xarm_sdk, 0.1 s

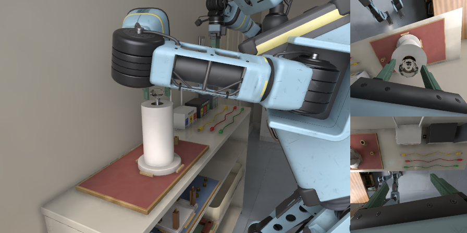R 324 -380 364, 0 0 -100, 0 -100 0, 110. L 448 51 266, 0 0 -100, 65 76 0, 66. Base. Camera 168 808 446, 27 -91 -30, -96 -28 -1
right.set_servo_cartesian([324.5, -379.7, 364.5, -179.8, 0.0, 0.1])
right.set_gripper_position(850)
left.set_servo_cartesian([447.8, 50.7, 265.8, -180.0, 0.2, 139.4])
left.set_gripper_position(511)
base.move(0.0, 0.0, 0.0)

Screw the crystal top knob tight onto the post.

right.set_servo_cartesian([324.1, -380.0, 364.7, -179.8, -0.1, 0.1])
left.set_servo_cartesian([432.2, 49.1, 302.8, -180.1, 0.2, 139.4])
base.move(0.0, 0.2, 0.0)
